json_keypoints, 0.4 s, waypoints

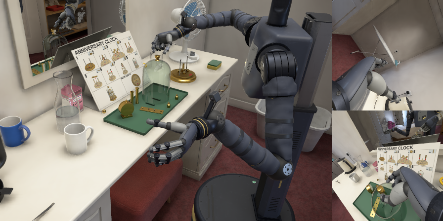R 511 -209 245, 14 81 -57, 98 -18 0, 23, tips 15 20 124, 15 73 125, 6 43 74, -10 40 66, -22 39 60. L 447 562 290, 97 20 12, 19 -98 10, 96, tips 15 12 123, 21 -106 124, 4 -106 125, -13 -107 122, -28 -104 102. Camera 373 1229 762, 5 -86 -51, -99 -9 5
{"right": {"points": [493.8, -305.6, 313.8, 489.8, -205.1, 244.9, 532.1, -212.6, 244.8], "thumb": [15.3, 20.1, 124.2], "index": [15.5, 72.6, 125.4], "middle": [6.3, 43.4, 74.3], "ring": [-10.0, 40.0, 65.8], "little": [-21.5, 39.0, 59.7]}, "left": {"points": [330.6, 536.9, 275.9, 458.4, 504.9, 296.1, 436.0, 618.1, 284.1], "thumb": [15.0, 12.0, 123.1], "index": [21.1, -105.7, 124.2], "middle": [4.0, -106.2, 125.3], "ring": [-12.6, -106.9, 121.5], "little": [-28.2, -104.4, 102.2]}}

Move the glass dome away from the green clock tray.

{"right": {"points": [498.1, -278.0, 289.4, 494.7, -177.4, 220.6, 536.7, -184.9, 220.9], "thumb": [15.4, 20.0, 124.2], "index": [15.4, 72.8, 125.5], "middle": [6.2, 43.4, 74.4], "ring": [-10.1, 40.2, 65.8], "little": [-21.3, 39.0, 59.7]}, "left": {"points": [330.8, 537.3, 275.7, 458.6, 505.3, 295.8, 436.2, 618.5, 283.8]}}
